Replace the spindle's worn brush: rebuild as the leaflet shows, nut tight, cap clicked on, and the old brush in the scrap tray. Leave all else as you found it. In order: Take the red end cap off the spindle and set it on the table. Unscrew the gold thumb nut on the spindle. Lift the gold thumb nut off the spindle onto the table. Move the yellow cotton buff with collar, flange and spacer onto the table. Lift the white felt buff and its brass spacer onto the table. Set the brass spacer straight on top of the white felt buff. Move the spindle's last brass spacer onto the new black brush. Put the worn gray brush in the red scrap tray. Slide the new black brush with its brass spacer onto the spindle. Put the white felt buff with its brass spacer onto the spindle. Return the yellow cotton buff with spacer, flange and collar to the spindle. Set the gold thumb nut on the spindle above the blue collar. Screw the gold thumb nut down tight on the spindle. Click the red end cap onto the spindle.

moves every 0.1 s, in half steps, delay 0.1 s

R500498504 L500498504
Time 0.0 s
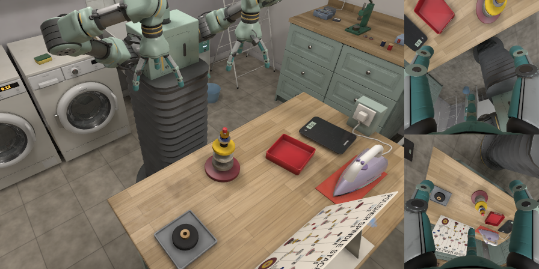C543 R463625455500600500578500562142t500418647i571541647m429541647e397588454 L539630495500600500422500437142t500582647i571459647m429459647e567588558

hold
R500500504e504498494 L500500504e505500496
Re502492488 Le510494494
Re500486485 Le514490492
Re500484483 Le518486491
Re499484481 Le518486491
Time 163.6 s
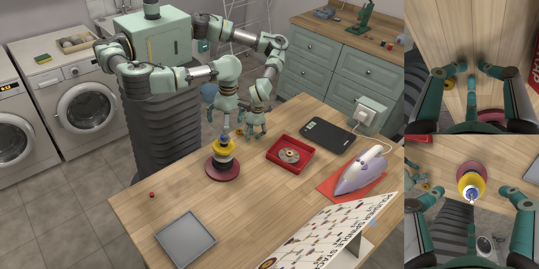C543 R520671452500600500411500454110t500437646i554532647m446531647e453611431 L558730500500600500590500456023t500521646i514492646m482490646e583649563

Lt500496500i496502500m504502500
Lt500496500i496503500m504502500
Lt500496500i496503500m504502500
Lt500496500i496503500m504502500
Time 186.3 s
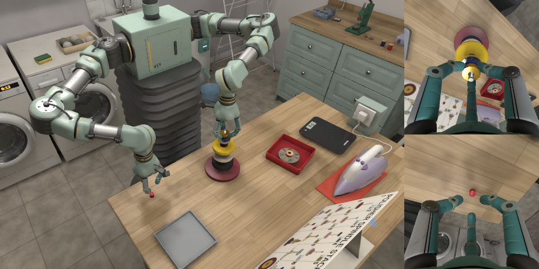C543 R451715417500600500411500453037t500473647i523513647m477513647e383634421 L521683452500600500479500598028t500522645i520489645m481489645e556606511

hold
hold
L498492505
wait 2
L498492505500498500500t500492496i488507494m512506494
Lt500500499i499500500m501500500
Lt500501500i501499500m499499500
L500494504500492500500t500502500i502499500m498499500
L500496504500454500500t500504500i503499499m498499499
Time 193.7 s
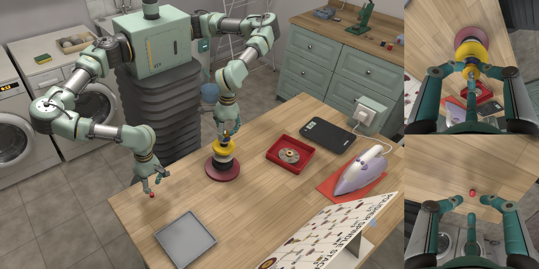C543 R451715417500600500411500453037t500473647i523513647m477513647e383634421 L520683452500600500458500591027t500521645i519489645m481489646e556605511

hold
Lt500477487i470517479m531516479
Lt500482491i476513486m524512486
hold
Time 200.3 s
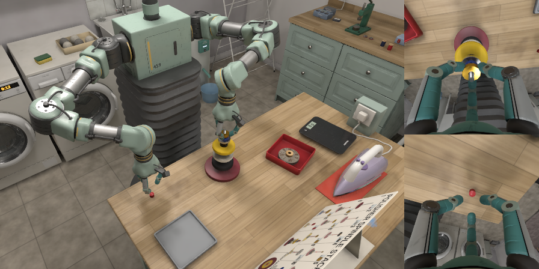C543 R450715417500600500411500454037t500473647i523513647m477513647e383634421 L520683452500600500434500425027t500521645i519489645m480490645e558611511

L502494506500644500500i470518479m532515478
L502496506500644500500
L502496506500644500500
L501494504500644500500
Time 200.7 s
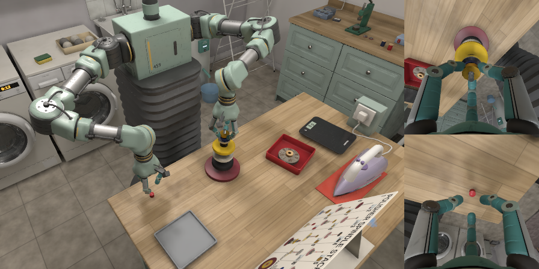C543 R450715417500600500411500453037t500473647i523513647m477513647e383634421 L520683452500600500400500499027t500521645i520490645m481490645e557608511

L501494504500646500500
L501494504500646500500
L501496504500646500500
L500496504500644500500
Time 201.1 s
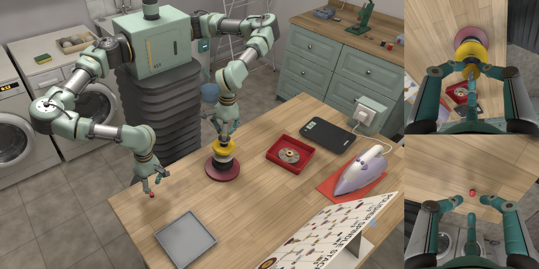C543 R451715417500600500411500453037t500473647i523513647m477513647e383634421 L520683452499600500433499574027t500521645i520489645m481490645e556606511

L500494504500618500500
L500494504500574500500
Lt500478488i472517481m530514481
Lt500484492i479513487m523510487
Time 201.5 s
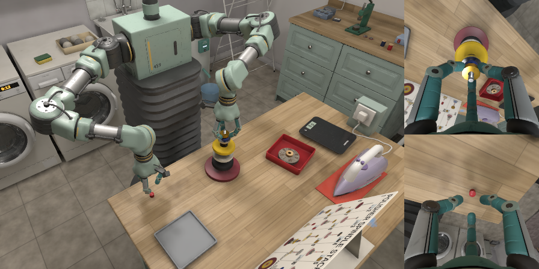C543 R451715417500600500411500453037t500473647i523513647m477513647e383634421 L521683452500600501480499598027t500521645i520489645m481490645e556605511

hold
hold
Lt500491496i488507494m512506494
Lt500499500i499500500m500501500
L500496504500498500500t500502500i501499500m499500500
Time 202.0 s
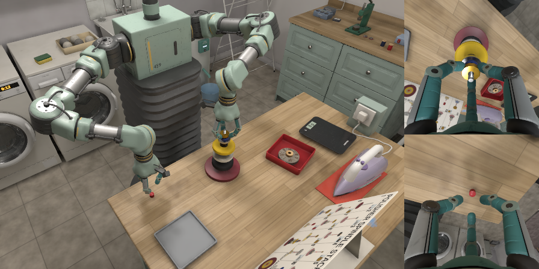C543 R451715417500600500411500453037t500473647i523513647m477513647e383634421 L521683452500600501480499598029t500521645i521489645m480489646e556605511

L500496504500492500500t500503500i502499500m498499500
L499498503500454500500t500503500i503499500m498499500e503516497
L499498503500410500500t500507500i506497500m494497500
L501498504500374500500t500507501i505497501m494496500
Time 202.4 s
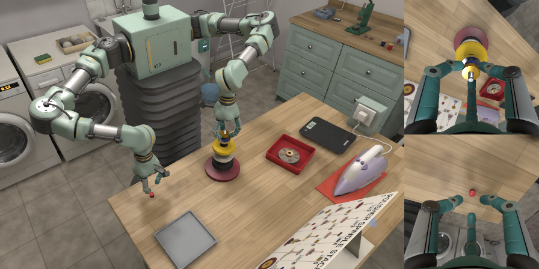C543 R450715417500600500411500454037t500473647i523513647m477513647e383634421 L520682452500600501468499595036t500525646i523487646m477487646e556606511

L503498503500360500500t500506501i504497501
L501498504500356500500
L501498504499356498500t500502500
L500498504499354498500
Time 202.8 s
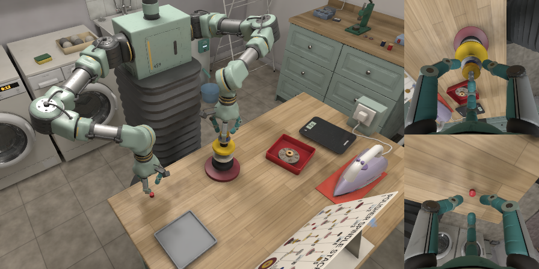C543 R451715417500600500411500453037t500473647i523513647m477513647e383634421 L521683452499600500410499543048t500532646i528484646m472484646e557608511

L500498504499356498500t500501500
L500498504500354500500
L500498504498356501500
L501498504498356501500
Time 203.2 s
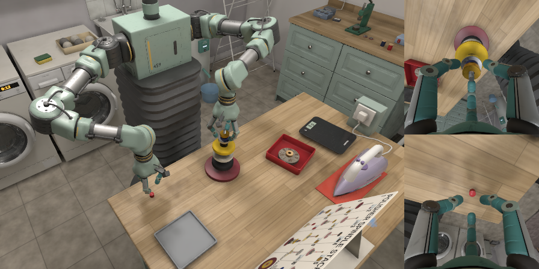C543 R450715417500600500411500453037t500473647i523513647m477513647e383634421 L520683452500600500408500461049t500533646i528484647m472484646e558610511

L500498504500356500500
L500496504500356500500
L499496503500354500500e503530497
L500498504500354500500
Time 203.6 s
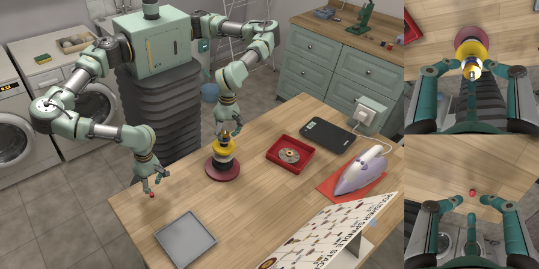C543 R451715417500600500411500453037t500473647i523513647m477513647e383634421 L521683452500600500468500405049t500533646i528484647m472484646e559613511

L500498504500354500500
L501498504500356500500
L501498502500356500500
L501498504500356500500
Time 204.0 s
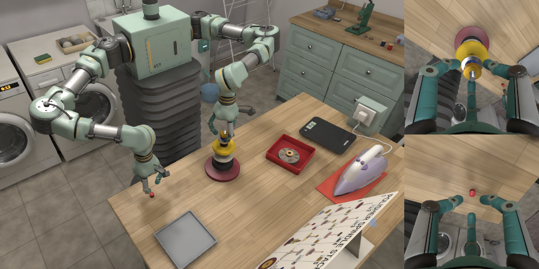C543 R451715417500600500411500453037t500473647i523513647m477513647e383634421 L521683452500600500549500413049t500533646i528484647m472484646e559618511

L500498504500356500500
L500496504500356500500
L499498503500356500500
L501498502500354500500
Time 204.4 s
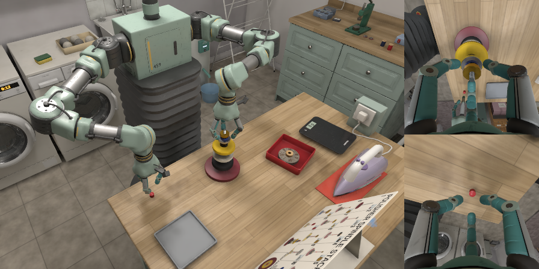C543 R450715417500600500411500453037t500473647i523513647m477513647e383634421 L521683452500600500598500479049t500533646i528484647m472484646e560623511

L501498504500354500500
L500498504500356500500
L500498504500364500500
L500498504500402500500
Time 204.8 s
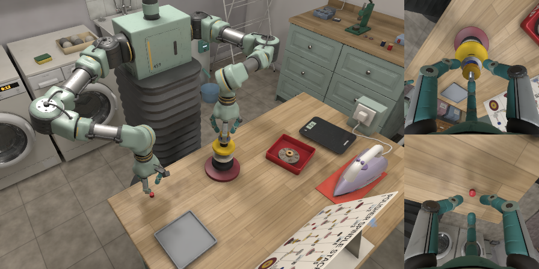C543 R450715417500600500411500454037t500473647i523513647m477513647e383634421 L521683452500600500581500559049t500533646i528484647m472484646e560628511

hold
hold
hold
L499498503500500500500
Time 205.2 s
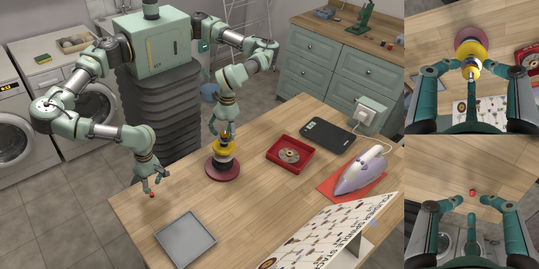C543 R450715417500600500411500453037t500473647i523513647m477513647e383634421 L521683452500600500557500582049t500533646i528484647m472484646e560629511

Lt500496500i496502500m503502500
L501498502500502500500t500489500i490506500m509505500
Lt500488500i490506500m509505500
L501496504t500493500i497502500
Lt500494498i491505496m509505497
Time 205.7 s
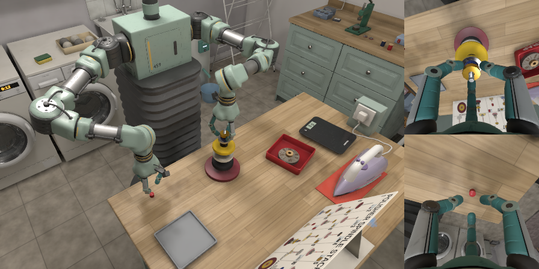C543 R450715417500600500411500454037t500473647i523513647m477513647e383634421 L521683452500600501558499581032t500523647i521488647m478487647e560629510

Lt500484492i477513487m521512488
L500498504500508500500t500482490i475514484m524514485
L500496504500548500500t500484491i477513486m522513487
L500496504500596500500t500484492m523511487
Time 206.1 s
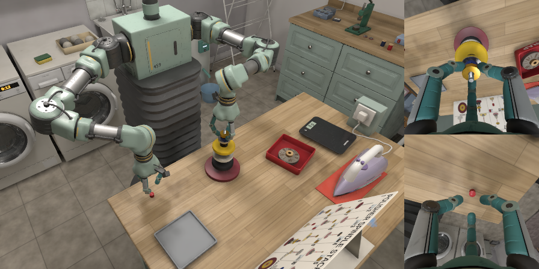C543 R451715417500600500411500453037t500473647i523513647m477513647e383634421 L521683452500600501563499578028t500521645i519489646m479490646e560629510

L500496504500632500500t500483492i477514486m524511487e497476497
L500496504498646501500t500481491i475516484m526512485
L500496504500650500500t500480489i473517482m528513483
L500496504500652500500t500477488i470518479m531515480
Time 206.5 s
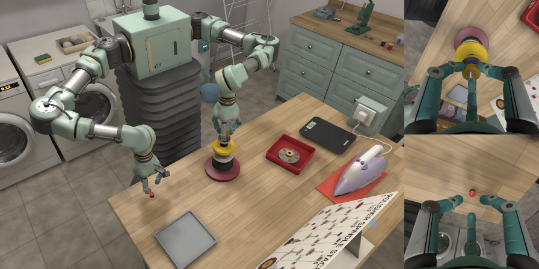C543 R451715417500600500411500453037t500473647i523513647m477513647e383634421 L521683452500600500600500509028t500521645i519489646m479490645e560624511

L500496504500654500500t500475486i468520476m534516477
L500496504500652500500
L500494506500652500500
L500494506500652500500
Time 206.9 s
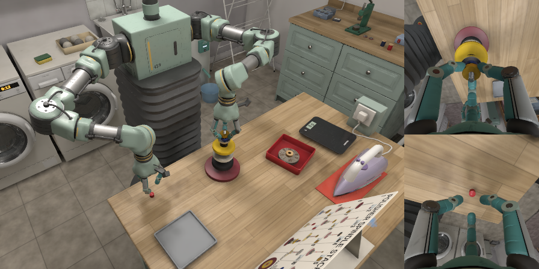C543 R450715417500600500411500454037t500473647i523513647m477513647e383634421 L521683452501600500570500429028t500521645i519489646m480490645e559619511

L500494506500652500500
L500496506500652500500
L500494506500652500500
L500494506500652500500
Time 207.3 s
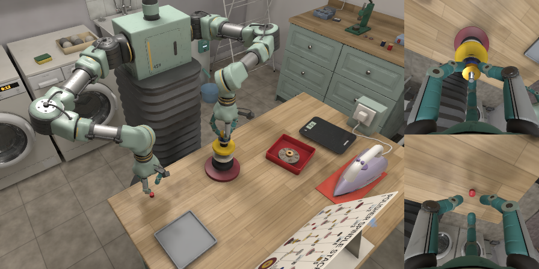C543 R450715417500600500411500454037t500473647i523513647m477513647e383634421 L520683452501600500489500401028t500521645i519490646m480490645e559614511

L500496506500654500500m534514477
L500496506500654500500
L500496506500654500500
L502496506500652500500
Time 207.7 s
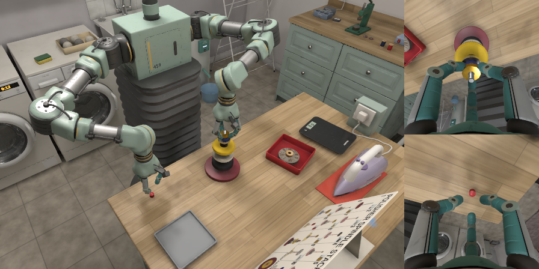C543 R450715417500600500411500453037t500473647i523513647m477513647e383634421 L520683452500600500416500446027t500521645i519489646m480490645e558610511

L502496506501652502500
L502494506500644500500
L502496506500604500500
L500494506500556500500
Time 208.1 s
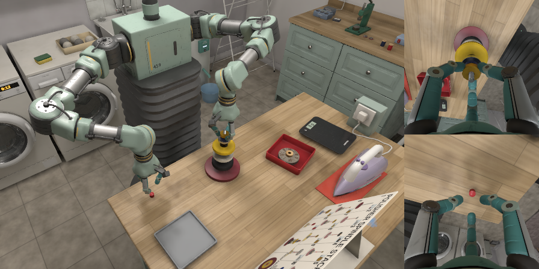C543 R450715417500600500411500453037t500473647i523513647m477513647e383634421 L520683452500600500403500524028t500521645i518488646m480491645e557608511

Li469522476m535512477
hold
hold
R500516504t500501500i499499500 Lt500481490i475518483m527512484
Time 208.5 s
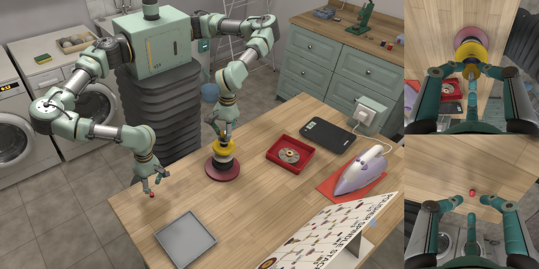C543 R451715417500600500411500453037t500473647i523513647m477513647e383634421 L520683452500600500405499531028t500521645i519488646m480491645e557607511

R499538503498502501500t500504499i495497498m505497499 Lt500493497i491507496m510503496
R499560503t500502500i499499500m502499500 Lt500501500i500499500m499500500
R498568501 Lt500502500i502499500m499499500
R499560503500500500500 Lt500503500i502499500m498499500
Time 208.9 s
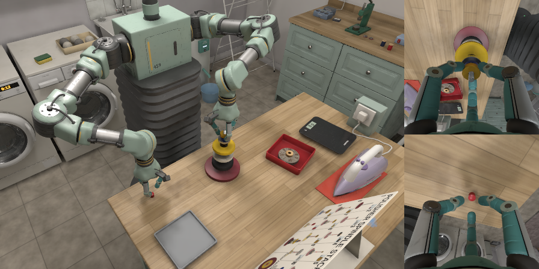C543 R450724417500600500411500454032t500475647i521512647m479512646e385639421 L520683452500600500405500532032t500523646i521487647m478490646e557607511

R499546503i501501500 L501496504t500504500i502499500m497498500
R500524504 L501486502t500511500i509495499m492494500
L501472502t500510501i510495500m492494501
L499450503i508497500m494495501
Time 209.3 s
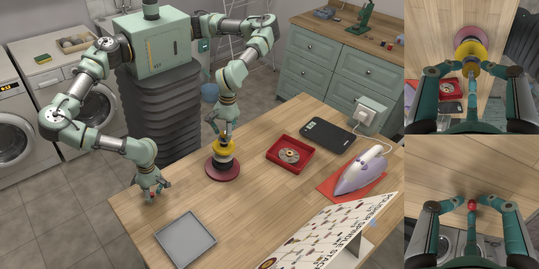C543 R450730417500600500411500454033t500475647i522512647m479512646e386642421 L521681452500600500405500532049t500533646i528483646m472486646e557606511

L500436504t500503501
L500438504i501500500m499498500
L501450504
L501470504
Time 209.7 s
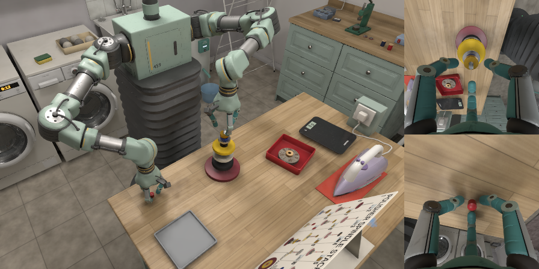C543 R450730417500600500411500454034t500475647i522513647m479512646e386642421 L520672452500600500405500532055t500535647i531482646m469483647e556600513

hold
hold
hold
hold
hold
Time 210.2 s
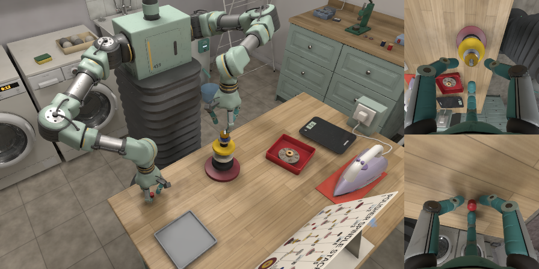C543 R450730417500600500411500454034t500475647i522513647m479512646e386642421 L521670452500600500405500532056t500535647i531482646m469482647e555599513

R501496504 L500500504
R503496503 L500502504
hold
R503496503 L501500504
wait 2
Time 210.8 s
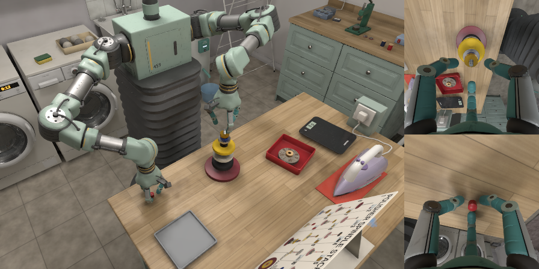C543 R451730417500600500411500454034t500475647i522513647m479512646e386642421 L521671452500600500405500532056t500535647i531482646m469482647e555600513

hold
Rt500505500i496498500m504498500
hold
Rt500506500i496498500m504498500
Rt500505500i496497500m504498500
Rt500504500i496497500m504498500
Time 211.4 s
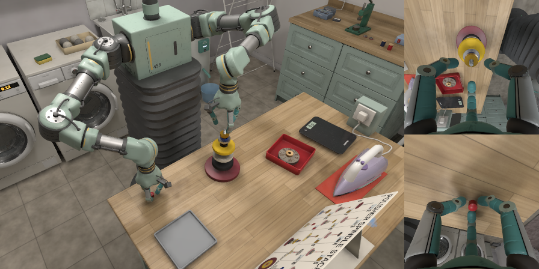C543 R451730417500600500411500454024t500481647i518511647m483510646e386642421 L521671452500600500405500532056t500535647i531482646m469482647e555600513

Rt500501500i498499500m502499500
Rt500505498i495497498m505497498
Rt500501500i498499500m501499500
Rt500503499i496498499m503498499
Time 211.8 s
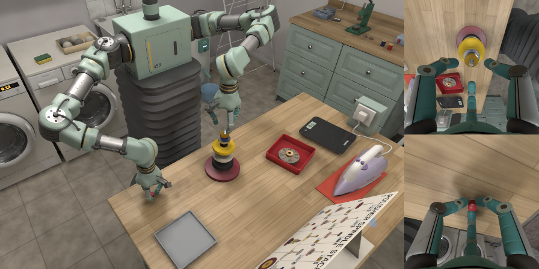C543 R451730417500600500411500454015t500485646i514508646m486508646e386642421 L521671452500600500405500532056t500535647i531482646m469482647e555600513

Rt500505497i493496496m507496496
Rt500506497i492496496m508496496
Rt500504498i494497497m506497497
Rt500505498i493496497m507496497
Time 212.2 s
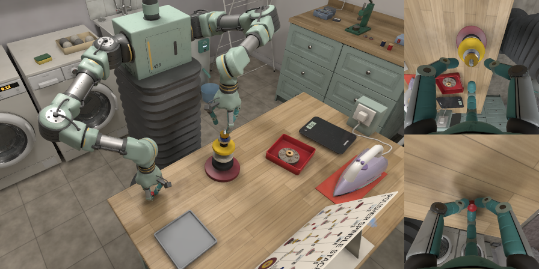C543 R451730417500600500411500454013t500486645i513507646m487507646e386642421 L521671452500600500405500532056t500535647i531482646m469482647e555600513

Ri493496496m508496496
R500488504 L504496509
R500470504m507497497 L516494524
R507442506 L535488544
R520412513 L558482571
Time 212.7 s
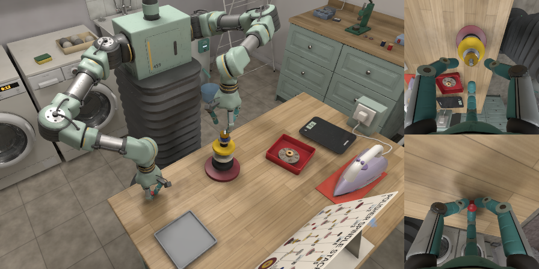C543 R451728417500600500411500454013t500486646i513507645m487507646e386640421 L522670454500600500405500532056t500535647i531482646m469482647e558599516

R541390522 L574476593e567492587
R561382534 L584474604
R576384541 L586474608
R585392546 L588476607
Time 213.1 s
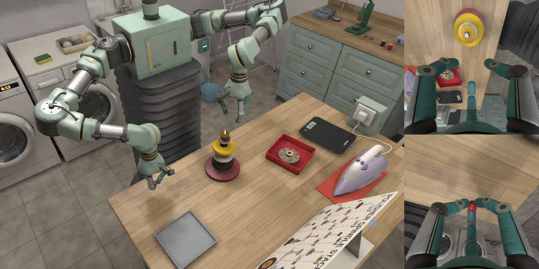C543 R458710421500600500411500454013t500486646i513507645m487507646e391631419 L534667468500600500405500532056t500535647i531482646m469482647e569597533

R592400547 L586476608
R595408550 L585474606
R601414554 L583474607
R604418556 L583474605
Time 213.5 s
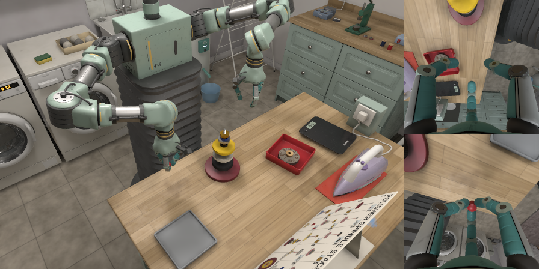C543 R473694428500600500411500454013t500486646i513507645m487507646e407624417 L549663486500600500405500532056t500535647i531482646m469482647e577596554

R606418557 L575476597
R606420557 L561480579
R606422557 L543486554
R608428556 L521492531
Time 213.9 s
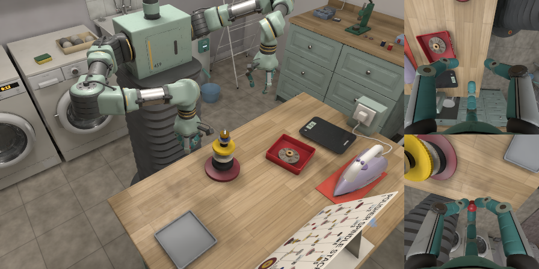C543 R491681438500600500411500454013t500486646i513507645m487507646e426616420 L561660502499600500405499532056t500535647i531482646m469482647e580596571

R608438556
R613450556
R606466555
R590478548
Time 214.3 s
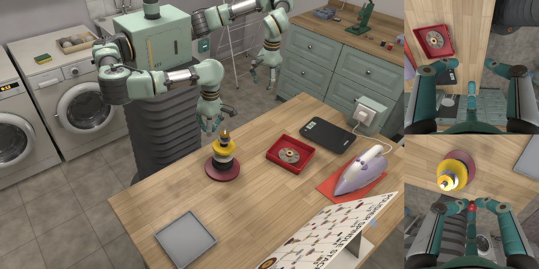C543 R510671447499600500411499454013t500486646i513507645m487507646e446610428 L563659504499600500405499532056t500535647i531482646m469482647e580597573

R562490536
R532494520
hold
L495496498
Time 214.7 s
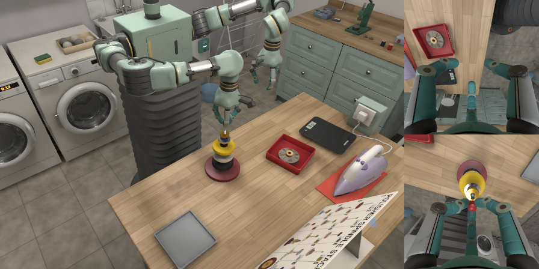C543 R522669453499600500411499454013t500486646i513507645m487507646e454609432 L564659504499600500405499532056t500535647i531482646m469482647e580596572

hold
hold
hold
hold
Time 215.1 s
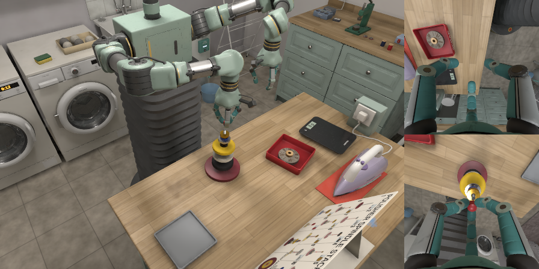C543 R521669453500600500411500454013t500486646i513507645m487507646e454609432 L563659504500600500405499532056t500535647i531482646m469482647e580596572

R494500500
L496496500
L493496498
hold
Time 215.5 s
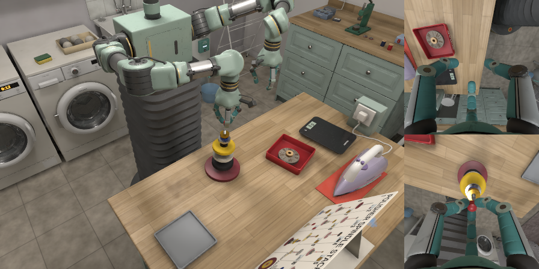C543 R521669453500600500411500454013t500486646i513507645m487507646e454609432 L564659504499600500405499532056t500535647i531482646m469482647e580596572

hold
hold
R496506501
R496514500
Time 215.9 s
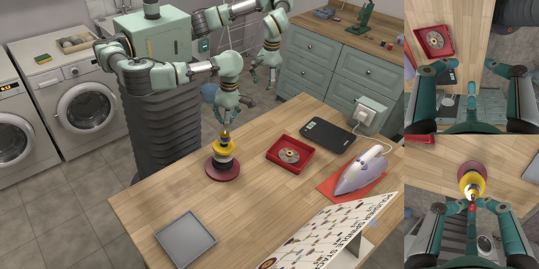C543 R521669453500600500411500454013t500486646i513507645m487507646e454609432 L563659504499600500405499532056t500535647i531482646m469482647e580596572

R496522500
R495520498
R495514498
hold
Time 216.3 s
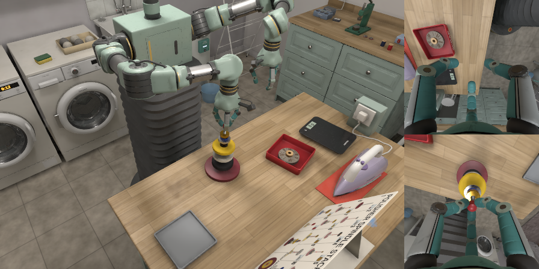C543 R521673452500600500411500454013t500486646i513507645m487507646e453612431 L563659504499600500405499532056t500535647i531482646m469482647e580596572

hold
hold
Ri494497497
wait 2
R496496500
hold
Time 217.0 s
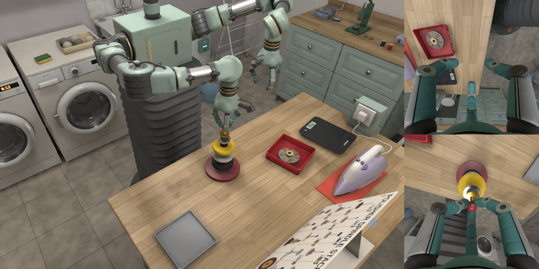C543 R521673452500600500411500454013t500487646i513507646m487507646e453612431 L563659504499600500405499532056t500535647i531482646m469482647e580596572

hold
R496500501
R496502500
R496508500
R496512500
R496510501
